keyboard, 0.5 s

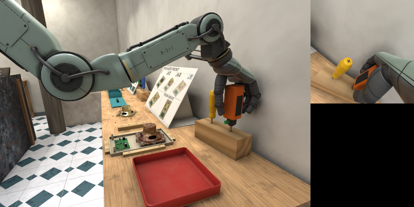R 240 162 510, 1 100 -3, 94 0 35, 56, tips 19 19 149, 27 94 150, 5 94 150, -16 95 145. Base. Camera 310, -1 26 97, 100 4 0

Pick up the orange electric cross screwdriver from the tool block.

> d1 f6 s2 i1 x2 index 0 -4 0 middle 0 -4 0 ring 0 -4 0
